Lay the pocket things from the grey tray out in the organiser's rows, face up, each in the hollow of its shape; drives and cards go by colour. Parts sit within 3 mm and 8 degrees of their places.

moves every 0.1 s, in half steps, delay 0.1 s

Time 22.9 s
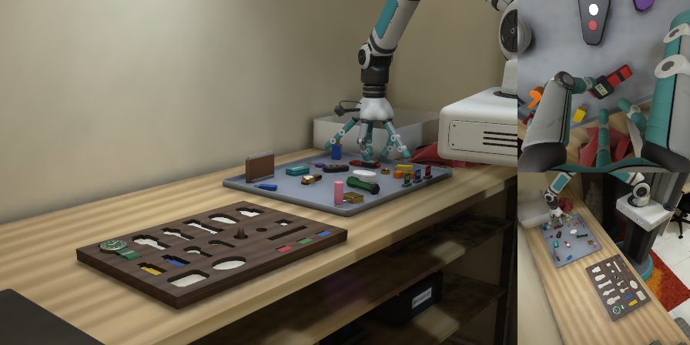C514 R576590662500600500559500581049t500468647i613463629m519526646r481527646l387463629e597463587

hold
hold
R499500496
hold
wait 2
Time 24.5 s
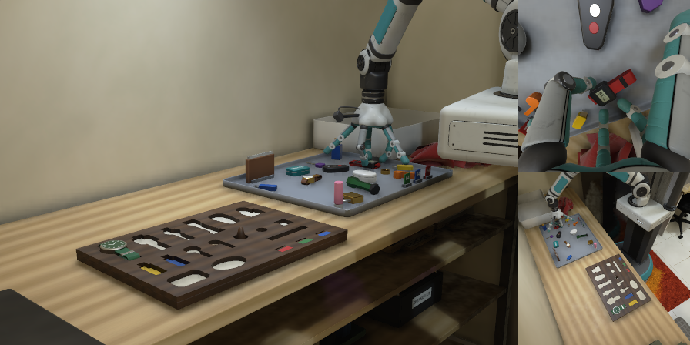C514 R575594661500600500559500580049t500468647i613463629m519526646r481527646l387463629e596465588

hold
Rt500502500m499499500r501498500
Rt500508500m496494500r504495501
Rr504494501
Rr504495500
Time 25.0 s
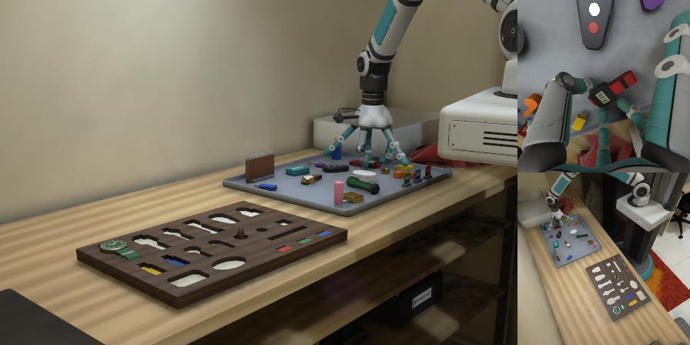C514 R575595661500600500559500580048t500469647i613463629m518526646r481526646l387463629e596466588

Rt500503500m497496500
Rt500505499m496494499r504494498
Rt500507498m495492499r506492497
R501502498t500508496m495491497r507491496
Rt500510495m494490495r508490495
Rt500512493m495491495r508489494
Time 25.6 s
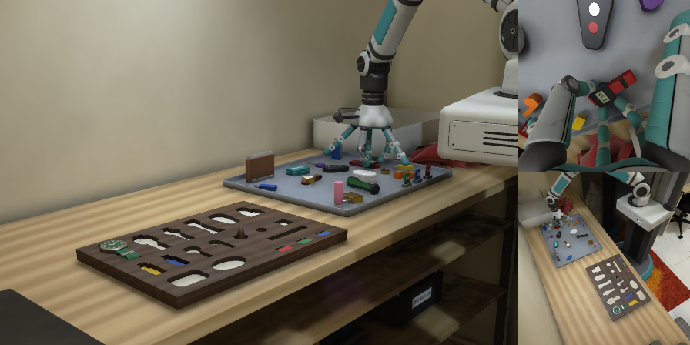C514 R575595661500600500559500580036t500474648i613463629m515521648r485521648l387463629e596466588

hold
hold
hold
R496484492500496500500
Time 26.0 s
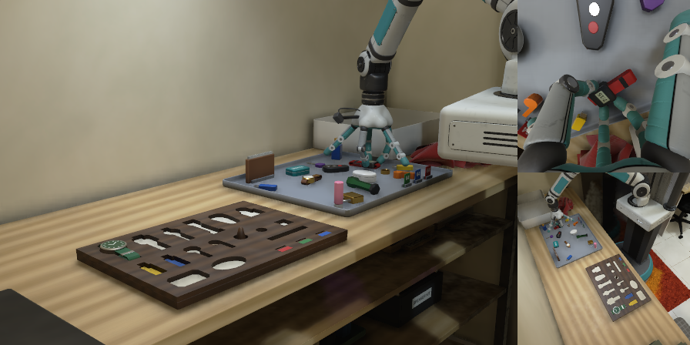C514 R575595661500600500559500580035t500473647i613463629m515520647r486520647l387463629e596466588

R488468484500490500500
R470460461502478501500
R451464438500466500500
R434468418500456500500
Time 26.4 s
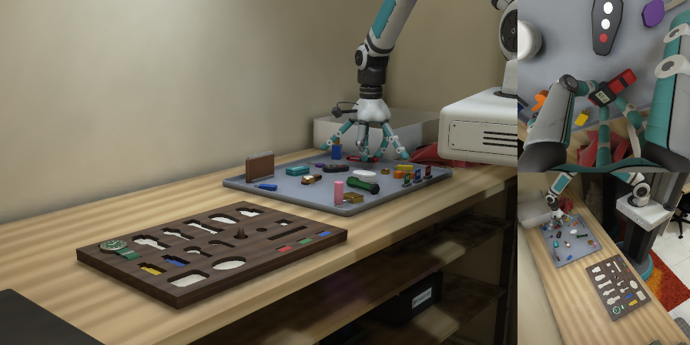C514 R572589658500600500552500585035t500473647i613463629m515520647r486521647l387463629e595460584

R427476407500450500500
R424482402500446500500
R422486404500446500500
R422492404498446499500
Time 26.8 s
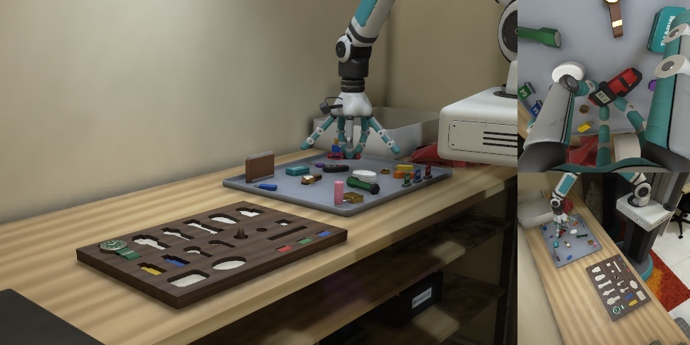C514 R556584639500600501519499598035t500473647i613463629m515520647r486521647l387463629e588450574

R422496402497446501500
R422498402497446501500
R422498402499446502500
R420500403500446500500
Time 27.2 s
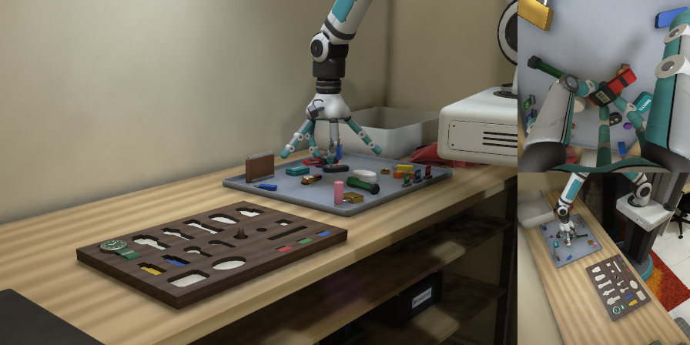C514 R539582618500600500478500598035t500473647i613463629m515520647r486521647l387463629e580445563

R422502404500446500500
R422502404497446501500
R424500402497444501500
R422500404499444502500
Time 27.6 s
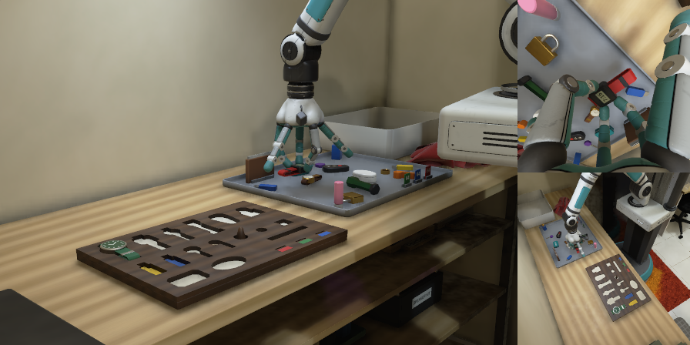C514 R524582600500600501445500584035t500473647i613463629m515520647r486521647l387463629e572444553

R422502404499446502500
R424502404498446499500
R424502404498446499500
R422502404499446502500
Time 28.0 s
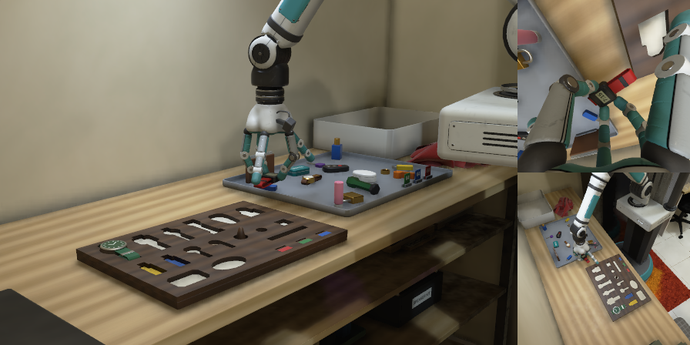C514 R504582576501600500413500550035t500473647i613463629m515520647r486521647l387463629e563445543

R422502404499446502500
R424504404499446502500
R424504404497446501500
R424504404498446499500
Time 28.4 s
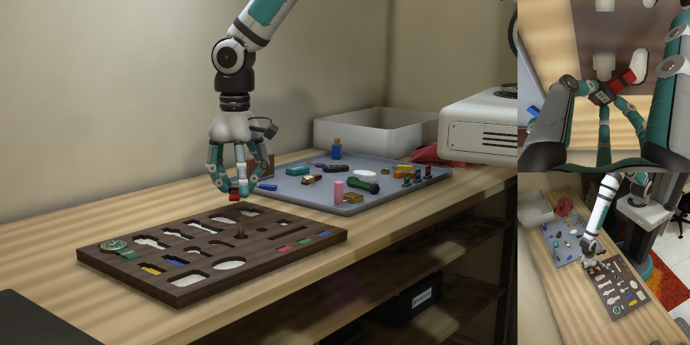C514 R487583555500600501401500511035t500474647i613463629m515520647r486521647l387463629e555449533

R424506404499446502500
R424508404499446502500
R425508407499446502500
R428510410499448502500
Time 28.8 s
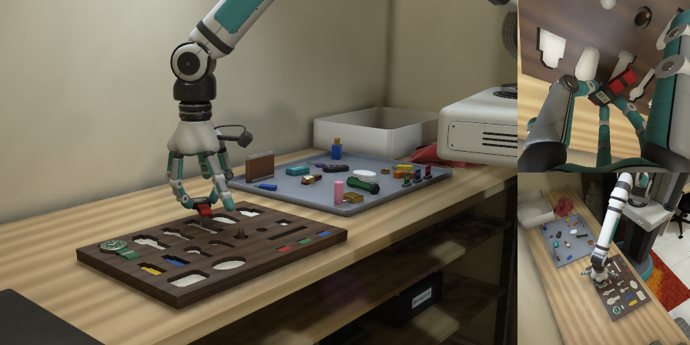C514 R470584534500600500404500470035t500474647i613463629m515520647r486521647l387463629e546456524

R434510416499454502500
R445512430498460499500
R456512446498468499500
R471514466499480502500
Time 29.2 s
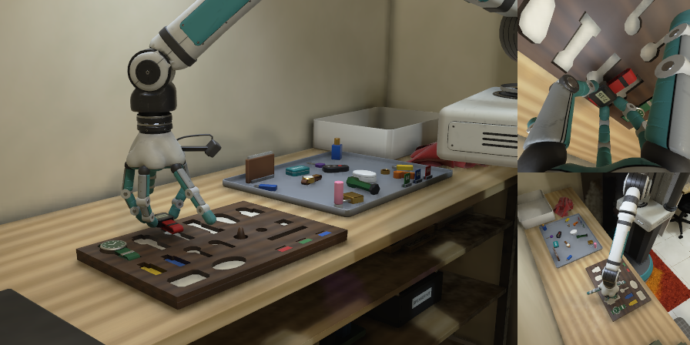C514 R455586516501600500421501439035t500474647i613463629m515520647r486521647l387463629e539467515

R484514478499488502500
hold
R501504498
R502500501499500502500
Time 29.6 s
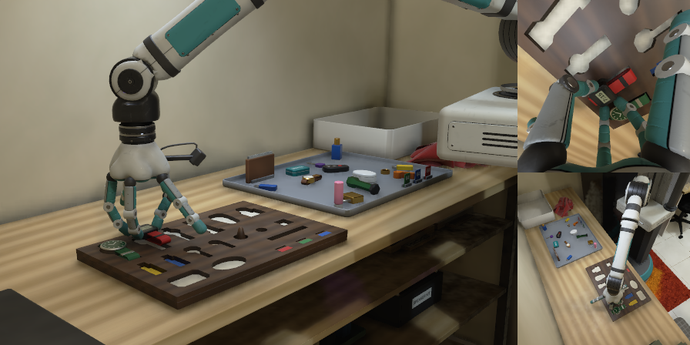C514 R450589511501600500428501431035t500474647i613463629m515520647r486521647l387463629e536473512

hold
hold
R503500503500504500500
R501500504500506500500
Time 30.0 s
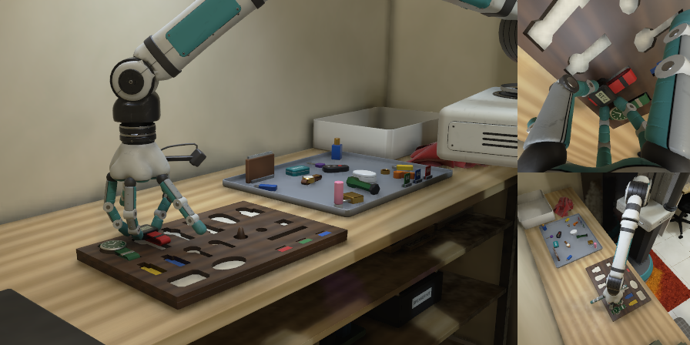C514 R450589511500600500428500431035t500474647i613463629m515520647r486521647l387463629e536473512

R501504504
R502508501
R502510501
R502510501
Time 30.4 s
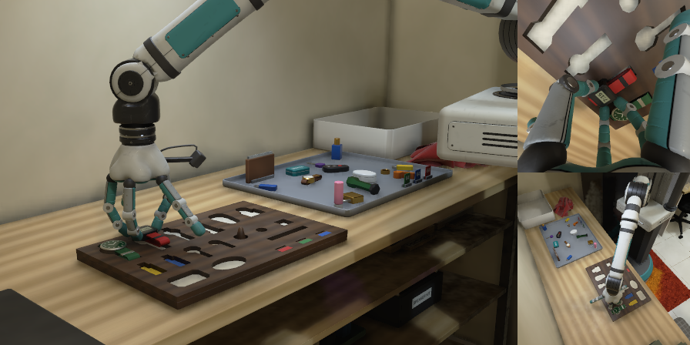C514 R450590511500600500426500433035t500474647i613463629m515520647r486521647l387463629e536473513

R504510501
R504508501
hold
R502500501t500504500m499500499r499498499
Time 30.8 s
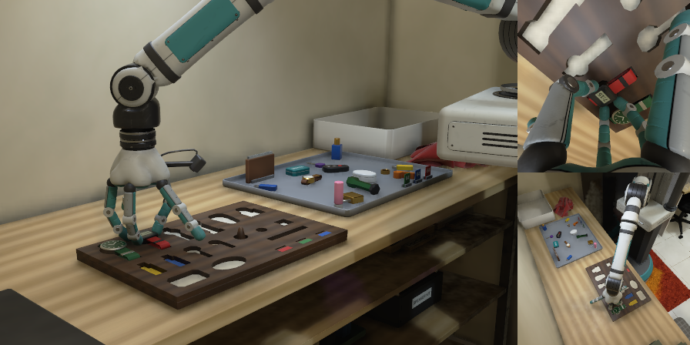C514 R450592511500600500426500432035t500473647i613463629m515520647r486521647l387463629e536474513

Rt500506500r498497499
Rt500508500m498500498r497496499
Rt500510498m498498497r499494498
Rt500512496m498495497r500492497
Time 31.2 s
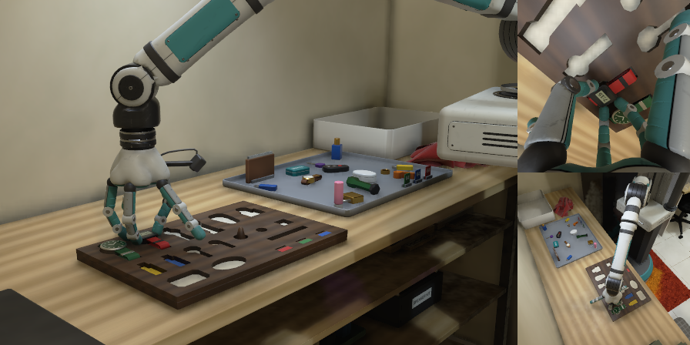C514 R450591511500600500426500433037t500474648i613463629m515522647r485522647l387463629e536474513

Rt500512493m498493498r503491496
Rt500507496m499496499r502495498
Rt500500501m500499500r501500500
Rt500499501m500501500r500501500
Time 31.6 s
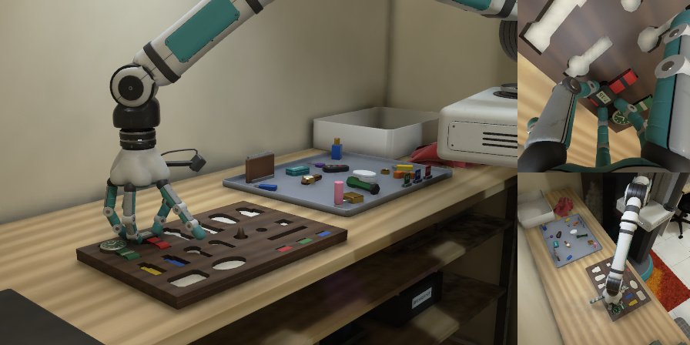C514 R450591511500600500426500433036t500475648i613463629m514522646r483521647l387463629e535474513

Rt500499501m501501500
Rt500499500m501501500r499501500
Rt500498500m501502500r499502500
Rt500495500m503504500r497504500
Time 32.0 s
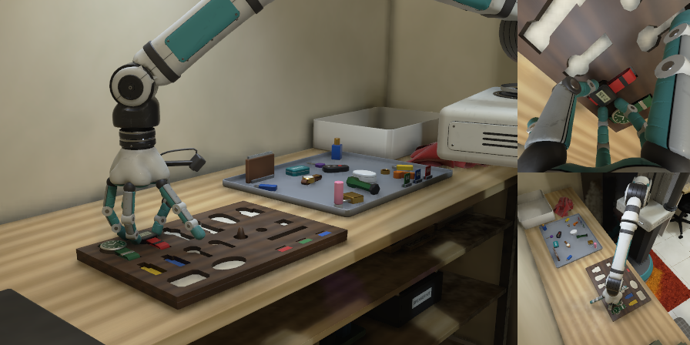C514 R450591511500600500426500433039t500473649i613463629m515523646r482522647l387463629e535474513

Rt500490499m505506500r497506500
Rt500490498r498504499
Rm503502500r500502499
R504498501t500498498
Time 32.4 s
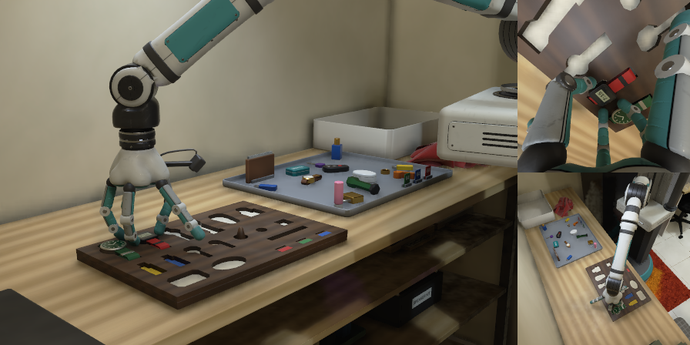C514 R450592511500600500426500432052t500466647i613463629m519528646r480526647l387463629e535474513

R509484505500502500500t500499500m503502500r499503500
R519468514500506500500t500497500m504505500r497505500
R540462534500516500500t500494500m506508500r495508500
R563464554499524502500t500491500m507509500r494509500
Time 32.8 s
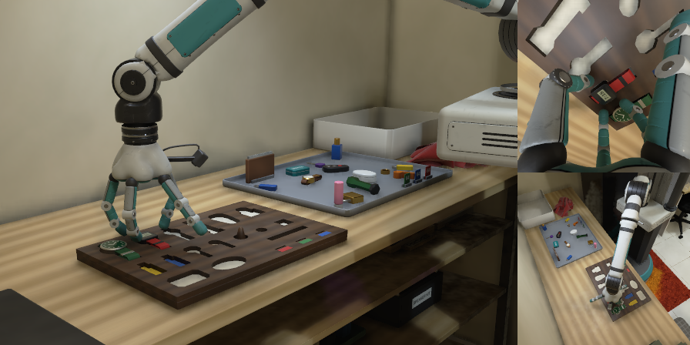C514 R451588512500600500425500434058t500462646i613463629m522530646r479529646l387463629e537471513

R581470570500530500500t500490500m507510500r493510500
R593476578500534500500t500489500m507510500r493510500
R596482581500536500500t500489500m507510500r493510500
R598486582501538498500t500489500m506509500r493509500
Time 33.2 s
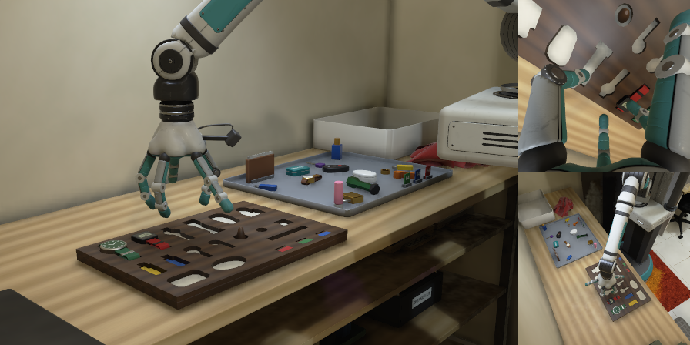C514 R467582526499600500413499451083t500451646i613463629m530541647r472540647l387463629e547456520

R598490582501538498500m504505500
R598492582501536498500
R597494584500536500500
R597496584500536500500
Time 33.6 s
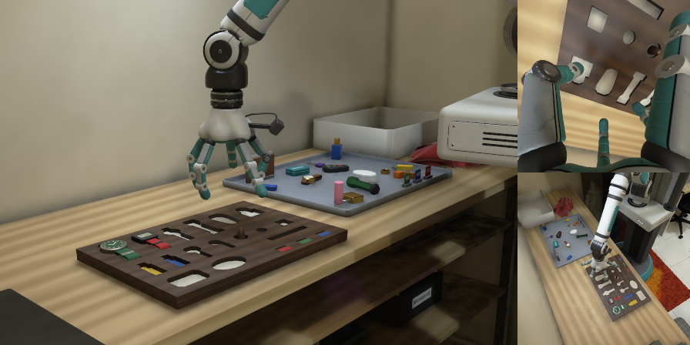C514 R488579544500600500403500478103t500440646i613463629m535548647r465548647l387463629e558445528

R597498584501538498500
R598500582501538498500
R598502582501536498500
R597502584501536498500
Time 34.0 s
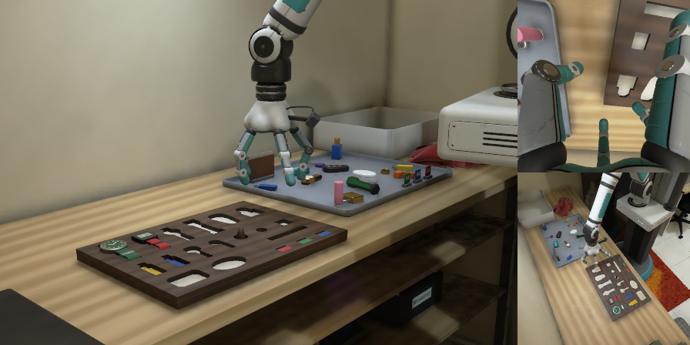C514 R509578562499600500400499506104t500440646i613463629m535548647r465548647l387463629e568438536

R597502584502536501500
R597502584502538501500
R598506582501538498500
R596512581501536498500
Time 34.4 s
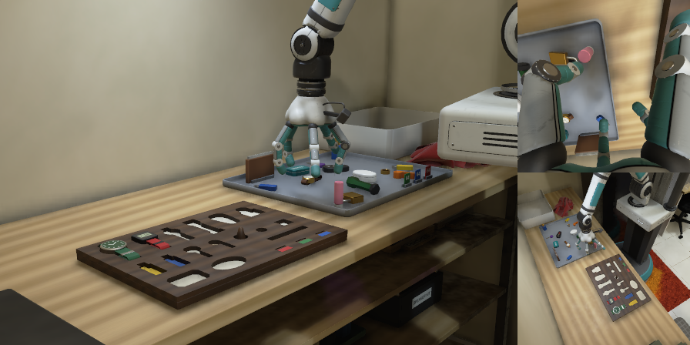C514 R530578579499600500406499533104t500440646i613463629m535548647r465548647l387463629e578435543

R593518578501534498500
R584522573501532498500
R569528560503526499500
R553532544502520501500
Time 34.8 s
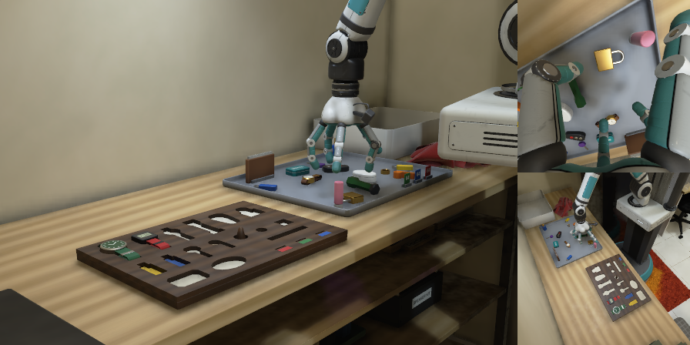C514 R547581594500600499416500554104t500440646i613463629m535548647r465548647l387463629e585436552

R531530527500512500500
R515526513501506498500
R503516503
hold
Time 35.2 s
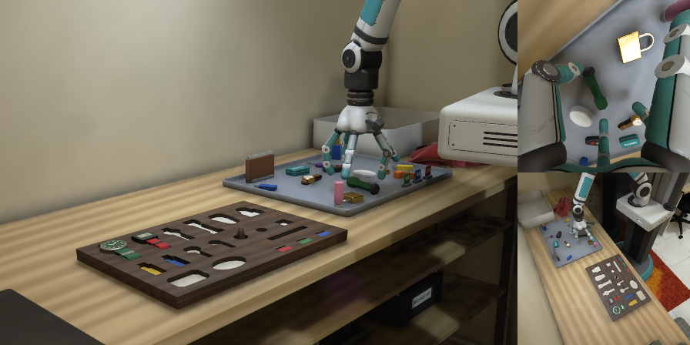C514 R557588603500600499424500565104t500440646i613463629m535548647r465548647l387463629e587439559

R501502498
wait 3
R502502501
hold
hold
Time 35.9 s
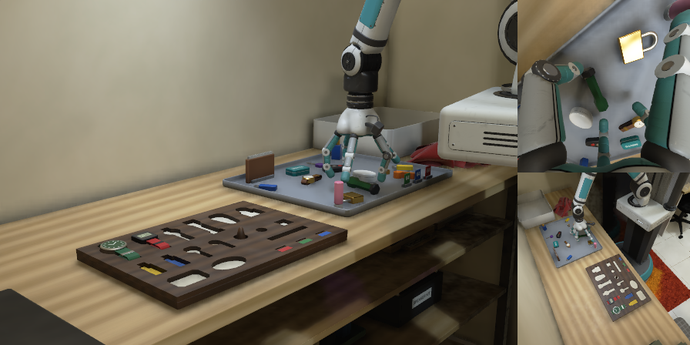C514 R557588603500600500424500565104t500440646i613463629m535548647r465548647l387463629e586440560

hold
R502504501
R502508501
R503510499500498500500
R503512499
R503512499
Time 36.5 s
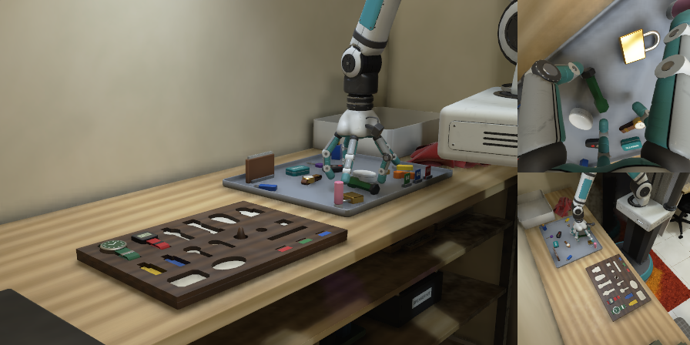C514 R557590603500600500423500564104t500440646i613463629m535548647r465548647l387463629e586440560

R500512500
R500512500
R502512501
R502510501
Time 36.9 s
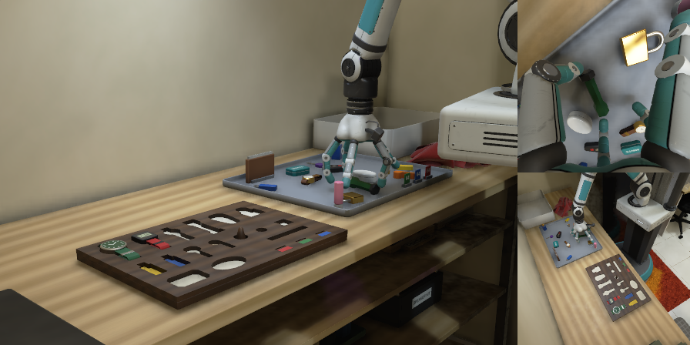C514 R557592603500600500423500564104t500440646i613463629m535548647r465548647l387463629e585442562

R503510499
R501510498
hold
hold
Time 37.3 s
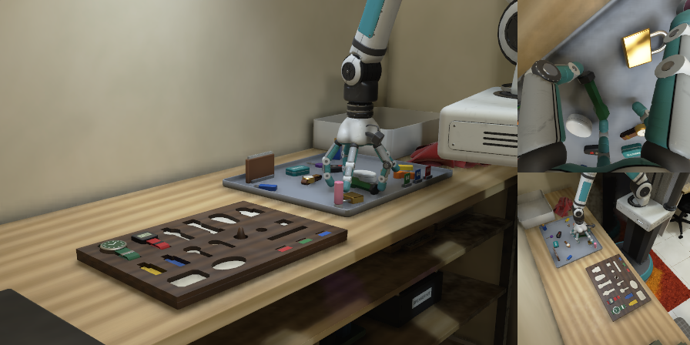C514 R557594603500600500423500564104t500440646i613463629m535548647r465548647l387463629e584443563

hold
Rt500509500r505493500
hold
hold
Rt500505500r503496500
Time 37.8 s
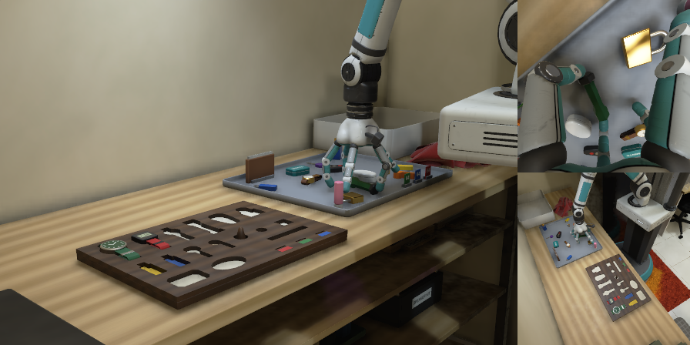C514 R557594603500600500423500564097t500446646i613463629m535548647r468544647l387463629e584443563

Rt500507500r505493500
Rt500509500r506490499
Rt500510500r506488499
Rt500510499r506486498
Rt500510498r505485498
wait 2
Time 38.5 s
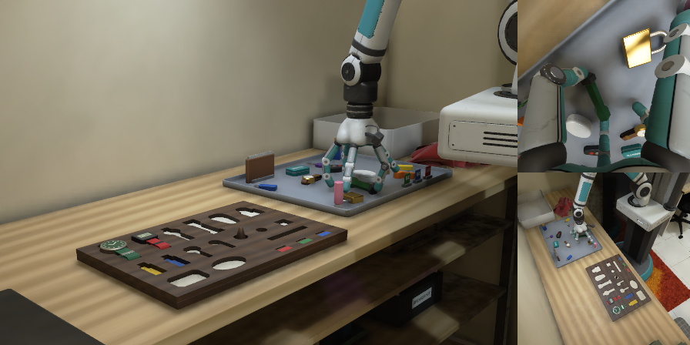C514 R557594603500600500423500564095t500449647i613463629m535548647r469545647l387463629e584443563

R501482498
R497460495
R488436486
R475426473500498500500
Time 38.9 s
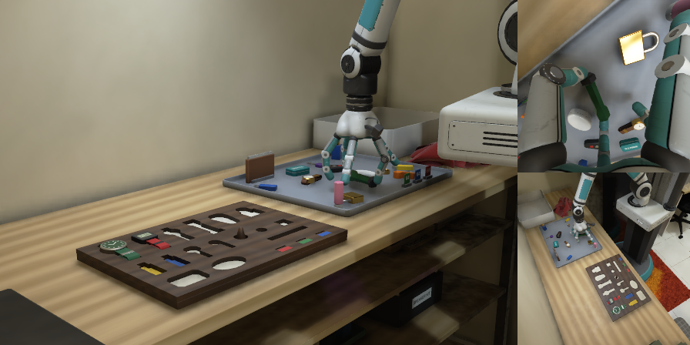C514 R556588602500600500423500564095t500448647i613463629m535548647r469544647l387463629e585440560

R456436459500496500500
R442458446500496500500
R427480433499494502500
R417494423499494502500
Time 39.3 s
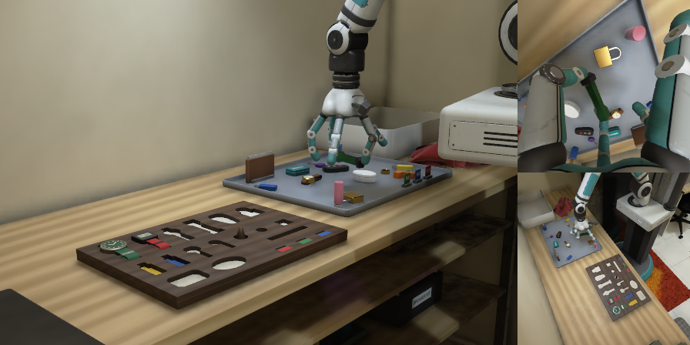C514 R546576593500600501422500562095t500448647i613463629m535548647r468544647l387463629e587433549

R411502417500494500500
R409502416500492500500
R409502416497492501500
R410500414497492501500
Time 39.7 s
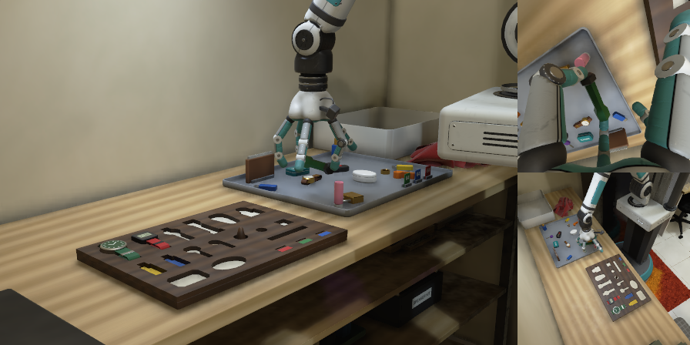C514 R526576575501600501418500558095t500448647i613463629m535548647r468544647l387463629e579434541

R407502416499492502500
R407504416499494502500
R409506416497494501500
R409508416499492502500
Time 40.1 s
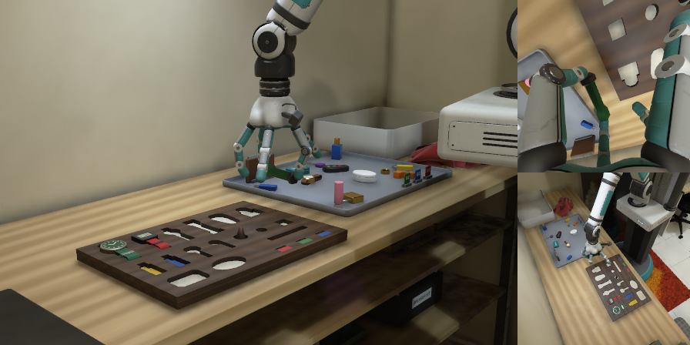C514 R506576556501600501416500554095t500448647i613463629m535548647r468544647l387463629e569437533

R409514416499492502500
R410518419499492502500
R416522423497494501500
R424526429497494501500
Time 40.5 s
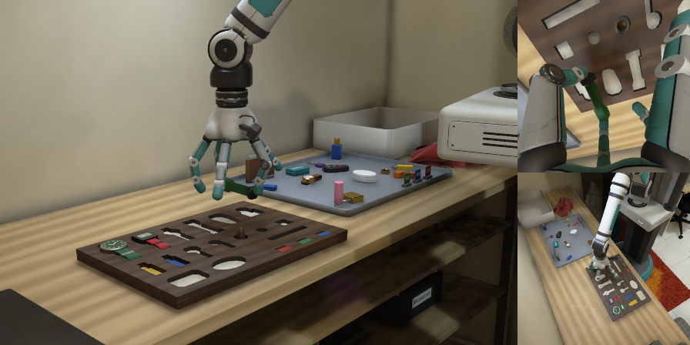C514 R486579539500600501413500549095t500448647i613463629m535548647r468544647l387463629e558444526

R439530443499496502500
R455532458499496502500
R474530475
R489526488
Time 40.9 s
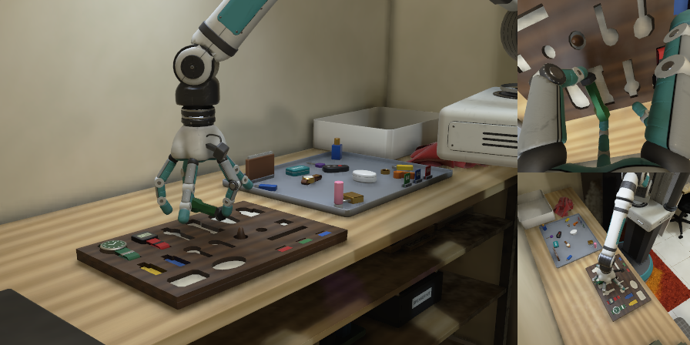C514 R473586527501600500411500546095t500448647i613463629m535548647r468544647l387463629e548454521

R497514497
hold
hold
hold
hold
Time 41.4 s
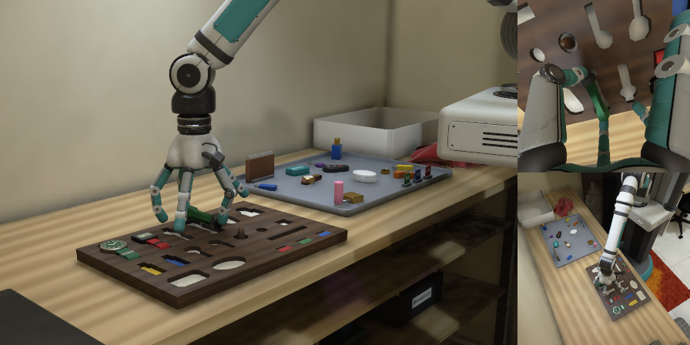C514 R472588526500600500411500546095t500448647i613463629m535548647r468544647l387463629e546456520

hold
R504500501
hold
R503500503
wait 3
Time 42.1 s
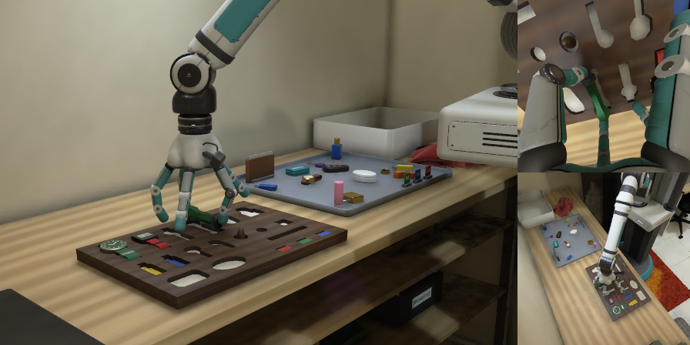C514 R472588527500600500411500546095t500448647i613463629m535548647r468544647l387463629e546456520

R503500499500498500500
hold
R503504499
R502508501
R502510501
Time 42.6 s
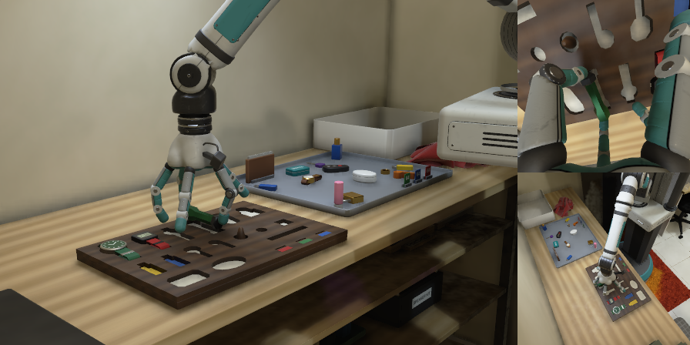C514 R472588526500600500411500545095t500448647i613463629m535548647r468544647l387463629e546456520

R502508501
R502508501
R502508501
hold
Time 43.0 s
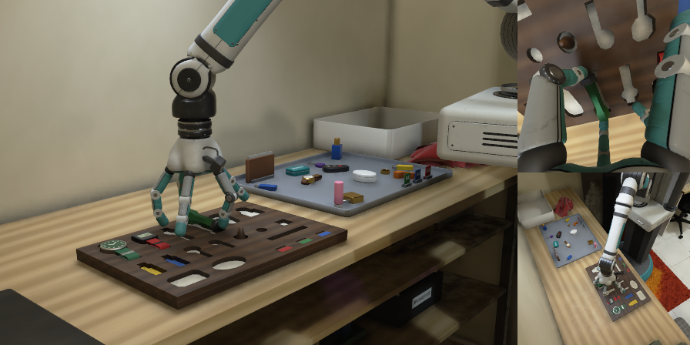C514 R472590526500600500411500545095t500448647i613463629m535548647r468544647l387463629e545458520

hold
hold
Rt500500499r501498500
Rt500501500r500500501
Rt500500501r500501500
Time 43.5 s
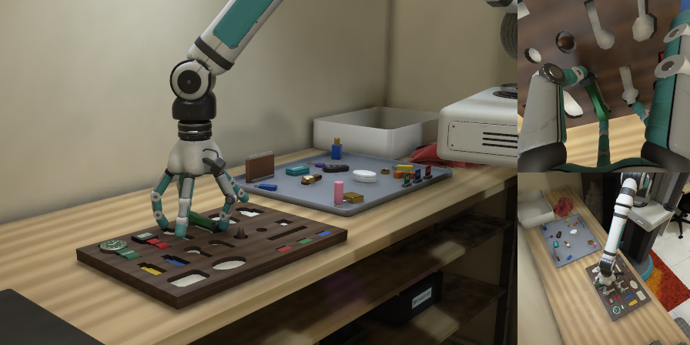C514 R472591526500600500411500545096t500447647i613463629m535548647r468545647l387463629e545458520

Rt500500501m501501500r499500500
Rt500499500m501502500r499500499
Rt500499499m502502500
Rt500495499m503504500r497503500
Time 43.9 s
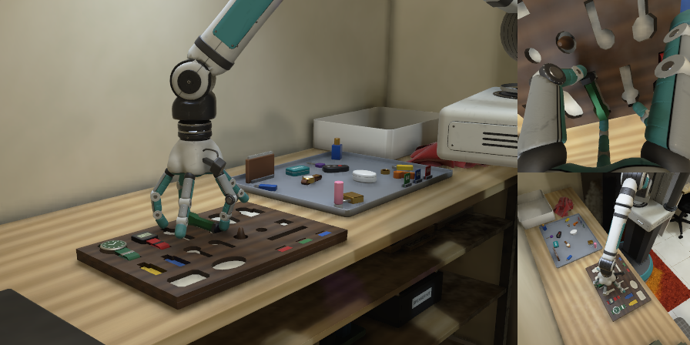C514 R472591526500600500411500545098t500446648i613463629m536549647r467546647l387463629e545458520

Rt500493499m502503500r498503500
Rt500495500m501501500
R502498501m499499500
R502482501
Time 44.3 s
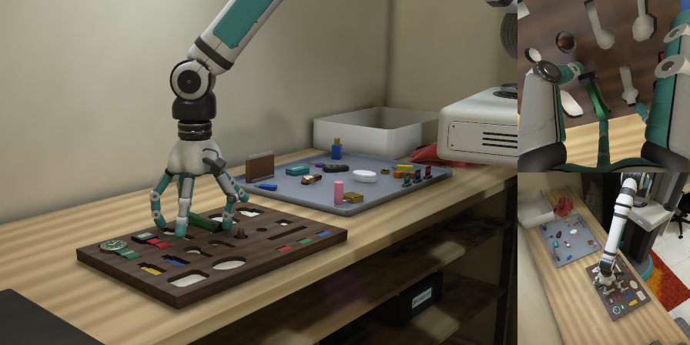C514 R472591526500600500411500545107t500440647i613463629m538552647r465549647l387463629e545458520

R502462501m498498500
R504458499m498498500
R504468499m498497500
R502484501
